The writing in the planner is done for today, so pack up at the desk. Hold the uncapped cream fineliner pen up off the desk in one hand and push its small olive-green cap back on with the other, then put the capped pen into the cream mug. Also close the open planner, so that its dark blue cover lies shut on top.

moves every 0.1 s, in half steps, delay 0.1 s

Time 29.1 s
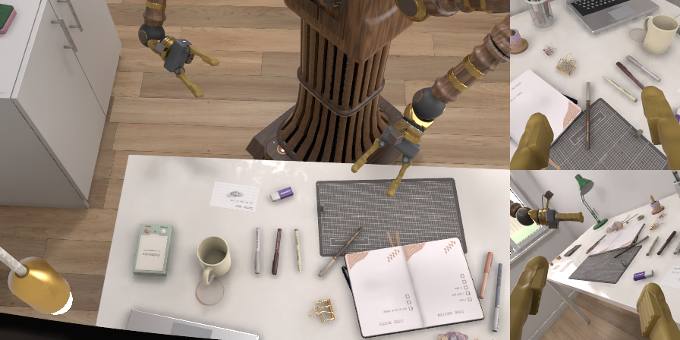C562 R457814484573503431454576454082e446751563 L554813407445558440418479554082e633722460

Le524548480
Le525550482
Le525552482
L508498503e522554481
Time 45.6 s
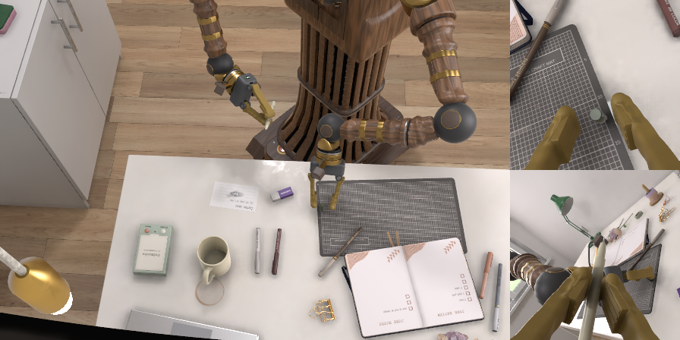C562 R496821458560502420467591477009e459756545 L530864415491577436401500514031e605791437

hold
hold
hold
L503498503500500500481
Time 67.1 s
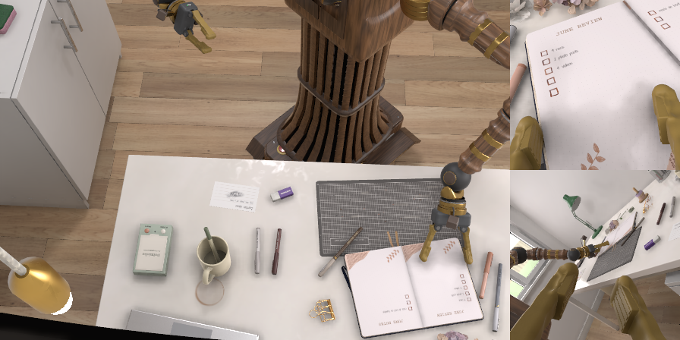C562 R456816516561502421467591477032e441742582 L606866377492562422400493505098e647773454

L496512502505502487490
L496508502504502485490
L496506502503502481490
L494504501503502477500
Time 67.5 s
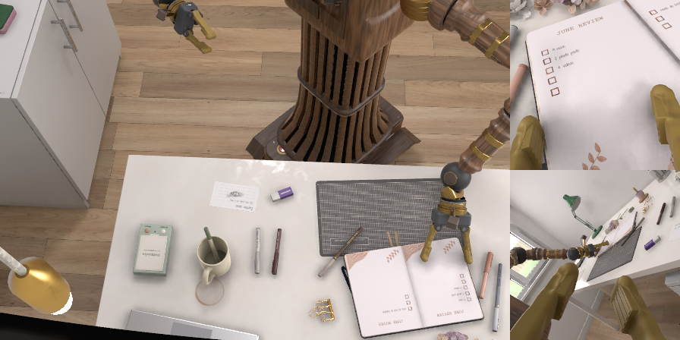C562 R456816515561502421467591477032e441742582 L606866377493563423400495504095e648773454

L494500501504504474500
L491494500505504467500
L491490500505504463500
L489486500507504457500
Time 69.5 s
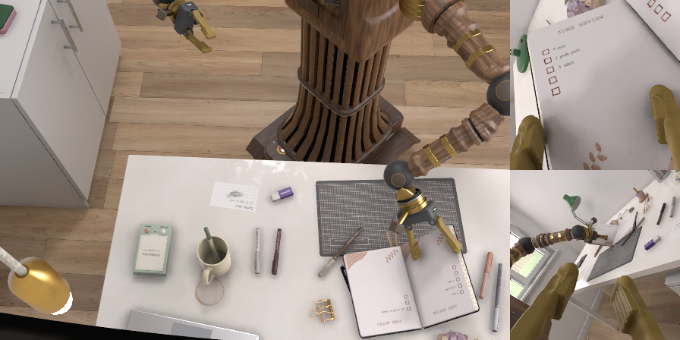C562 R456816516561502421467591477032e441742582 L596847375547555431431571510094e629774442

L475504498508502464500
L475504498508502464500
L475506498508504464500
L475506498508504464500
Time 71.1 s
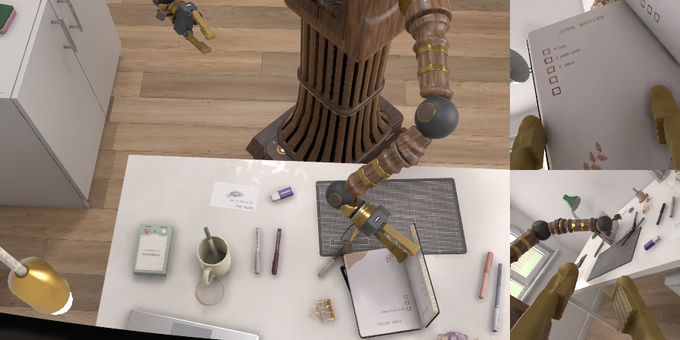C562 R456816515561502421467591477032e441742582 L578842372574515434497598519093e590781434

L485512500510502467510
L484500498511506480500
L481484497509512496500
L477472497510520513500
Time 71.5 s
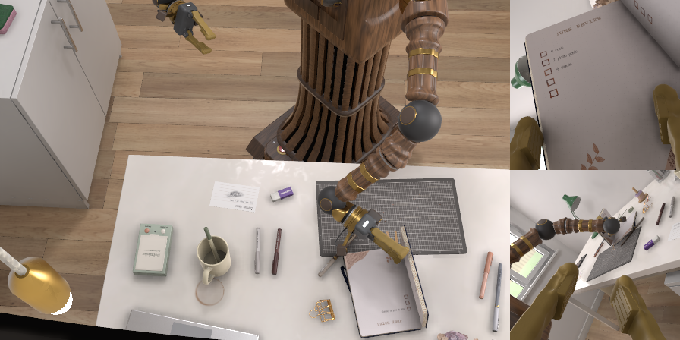C562 R456816515561502421467591477032e441742582 L574843372573509433510597524100e585783434

L474472501511526524493
L471484504511532530500
L468494508512534532483e533480496
L464502512512534532500e532490499
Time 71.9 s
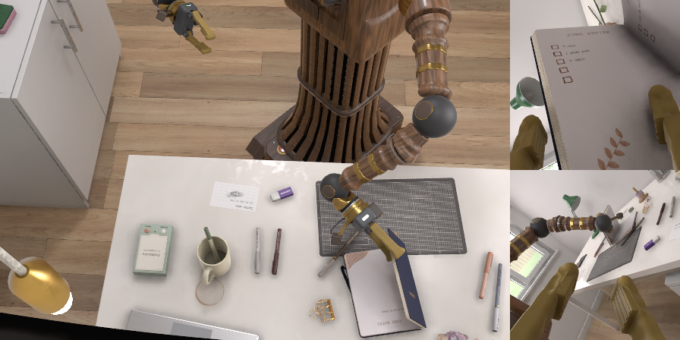C562 R456816515561502421467591477032e441742582 L569840371559523423500596529083e593776433

L463510514512534532486
L463520514512534532500
L465526515511534530484
L468534516511534530500
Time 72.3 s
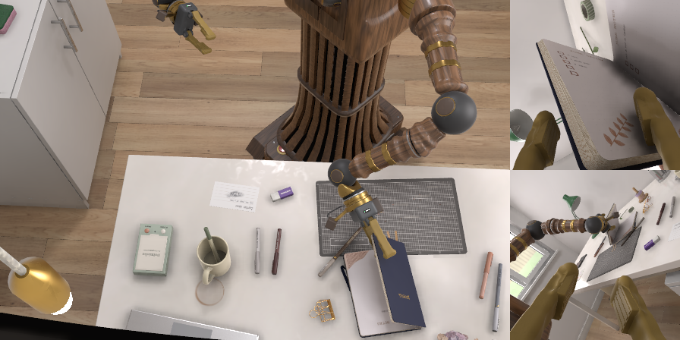C562 R456816515561502421467591477032e441742582 L563843373539537416489593536059e602774433

L470540516514534531486
L475546513514534531500
L480548513514534531493
L487548515511532530500
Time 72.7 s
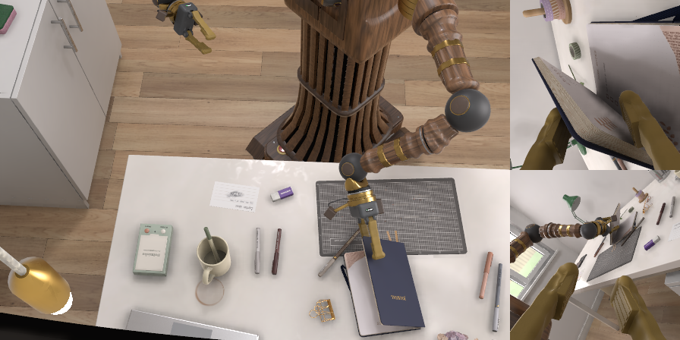C562 R456816515561502421467591477032e441742582 L558850375515548413481587545040e610775435

L494544511511528526500
L500532509508520518500
hold
hold
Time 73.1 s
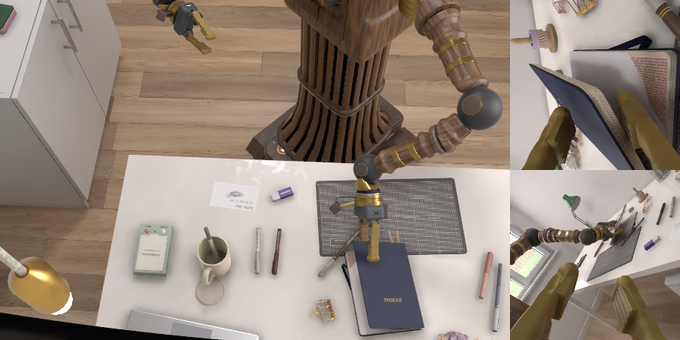C562 R456816515561502421467591477032e441742582 L556855376499553415478583552040e615775436

hold
hold
L508508508500504500500
L508516514500506500500
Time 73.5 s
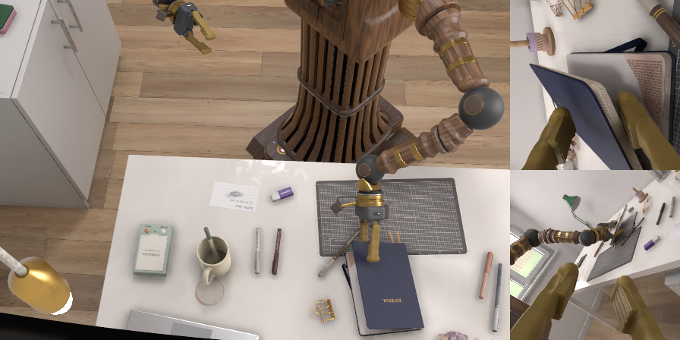C562 R456816515561502421467591477032e441742582 L556856377497553415477582552040e616776436

L506520519500506500500
L503514521
L501510522
L500508520
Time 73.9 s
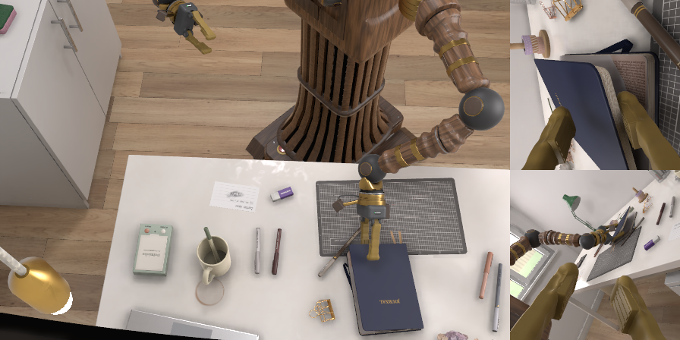C562 R456816515561502421467591477032e441742582 L557859379495553415479582553040e616777436

L501506517
L500506515
L501508517
L500506520
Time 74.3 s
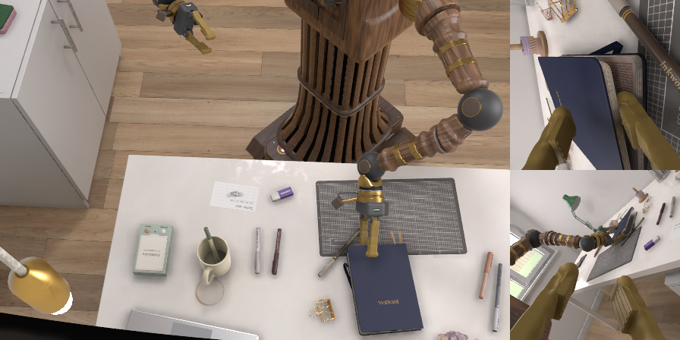C562 R456816515561502421467591477032e441742582 L557860381495552415479583552039e616777436

L500500530
L501490541
L505466555
L510444566
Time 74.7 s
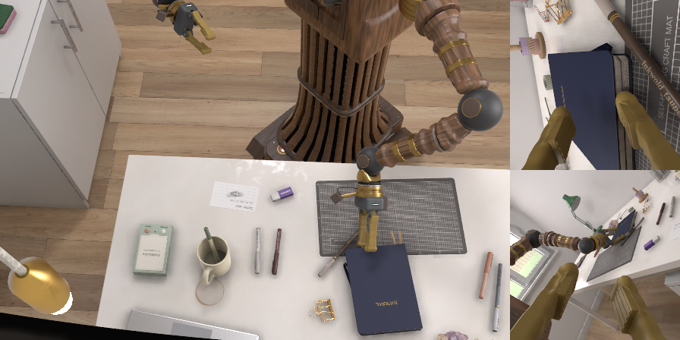C562 R456816515561502421467591477032e441742582 L556859387495553415479582553040e617777437

L516428576
L519420581
L521416581
L521416581
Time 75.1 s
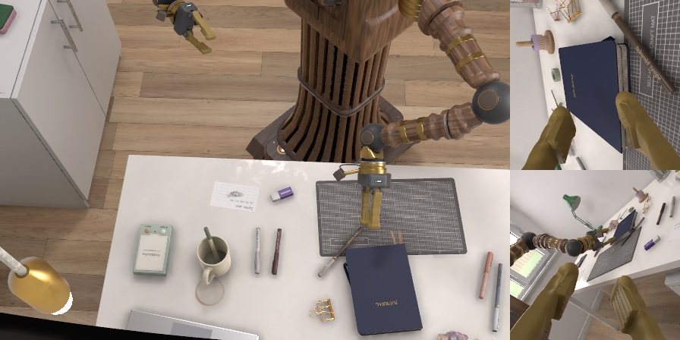C562 R456816515561502421467591477032e441742582 L559847399495553416479582553040e626774440

L517426569
L515442554
L511464535
hold
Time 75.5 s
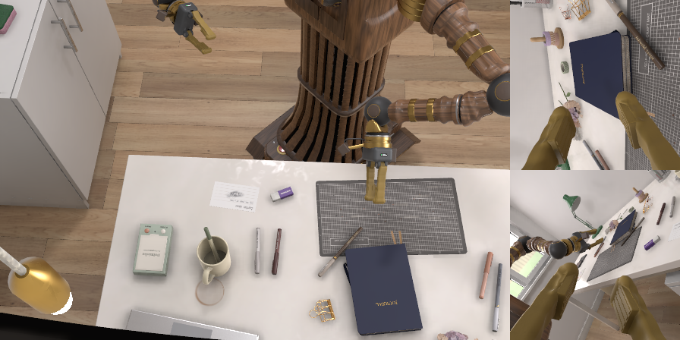C562 R456816515561502421467591477032e441742582 L561837408495553416479582553040e632772443

hold
hold
L503498503
hold
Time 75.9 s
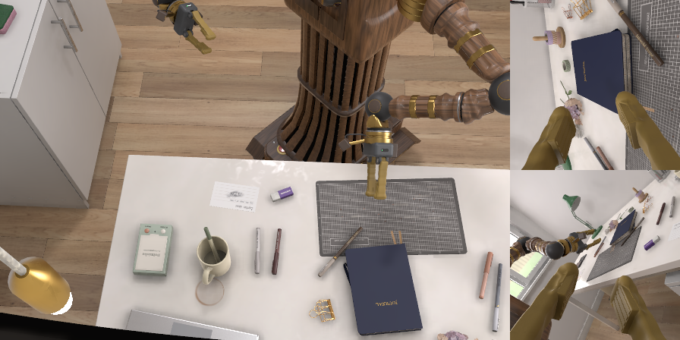C562 R456816515561502421467591477032e441742582 L561836409495553415479582553040e632772443

hold
hold
hold
hold
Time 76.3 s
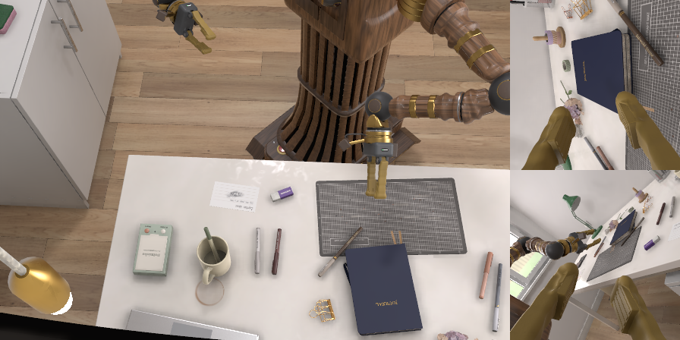C562 R456816515561502421467591477032e441742582 L561836409495553415479582553040e632772443

hold
hold
hold
hold
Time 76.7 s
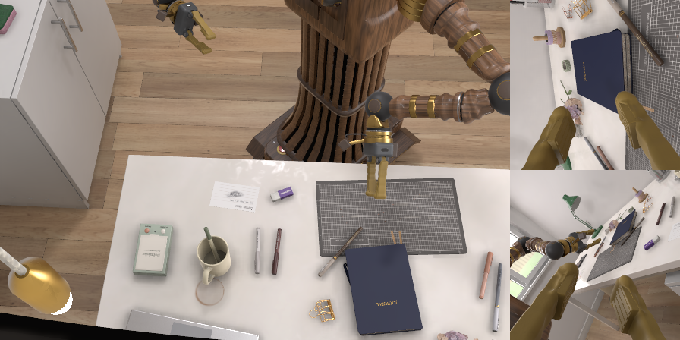C562 R456816515561502421467591477032e441742582 L561836409495553415479582553040e632772443

done
